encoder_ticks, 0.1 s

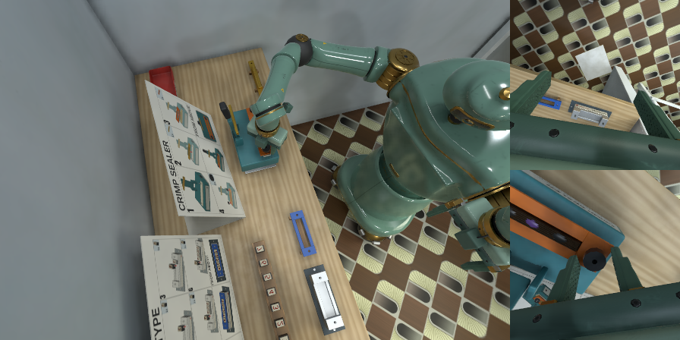R joints 120 37 -81 88 -132 129 149, 620 -203 95, 0 0 -100, -60 80 0, 42. L joints 156 55 -78 119 -107 153 -167, 381 239 277, 0 0 -100, 0 100 0, 110. Torso joints 92. Base. Camera 794 150 876, -13 -35 -93, -92 38 -2
3409,2468,1125,3052,549,3518,3742,42,3819,2675,1157,3399,833,3790,150,110,92,0,0,2048

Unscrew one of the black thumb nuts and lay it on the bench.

3407,2467,1127,3051,547,3521,3763,42,3819,2675,1157,3399,833,3790,150,110,92,0,0,2048
